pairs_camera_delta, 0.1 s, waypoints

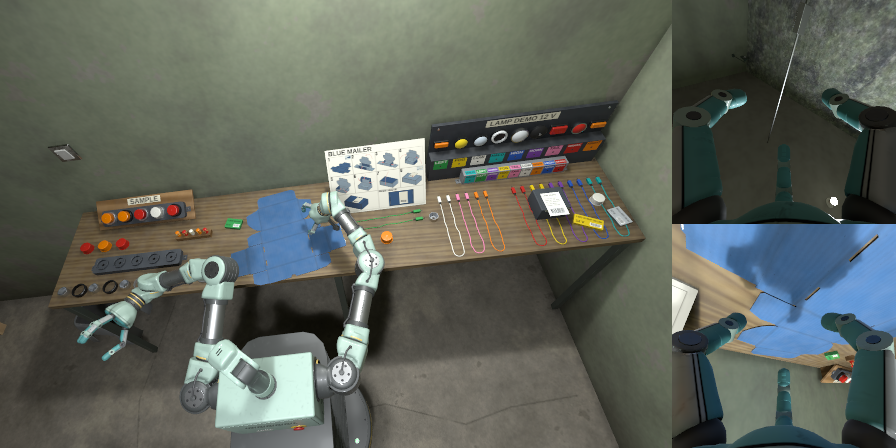R -98 -19 1592, -34 26 90, -90 19 -39, 94, tips 0 -55 147, 47 27 147, -48 27 147. L -742 366 1121, -47 66 -58, 64 71 28, 94, tips 0 55 147, 47 -28 146, -48 -28 147. Base. Camera 2238, -10 -54 -83

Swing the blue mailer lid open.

R: position x=+0 y=+0 z=+1 rotation rx=+0.0 ry=+0.1 rz=-0.1 grip=-14 thumb thumb_x=+0 thumb_y=+5 thumb_z=+0 index index_x=-6 index_y=-4 index_z=+0 middle middle_x=+6 middle_y=-3 middle_z=+0 | L: position x=+8 y=-7 z=-6 rotation rx=-5.6 ry=-9.9 rz=+3.5 grip=-15 thumb thumb_x=+0 thumb_y=-5 thumb_z=+0 index index_x=-5 index_y=+3 index_z=+0 middle middle_x=+5 middle_y=+2 middle_z=+0 | base forward=+0 left=+0 turn_left=+0.0
